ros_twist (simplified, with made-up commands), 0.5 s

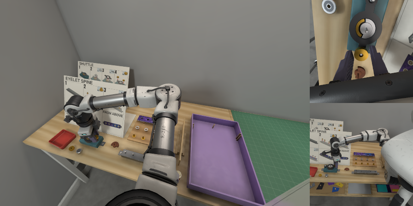R 676 152 61, 1 0 -100, 98 -19 1, 32. Base. Camera 250 -28 592, 71 -25 -65, -33 -94 0

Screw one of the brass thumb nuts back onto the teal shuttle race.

twist: {linear: {x: 0.000, y: 0.000, z: 0.000}, angular: {x: -0.02, y: 0.01, z: 1.96}}
gripper: {position: 0.032}
cmd_vel: {linear: {x: 0.000, y: 0.000}, angular: {z: 0.000}}
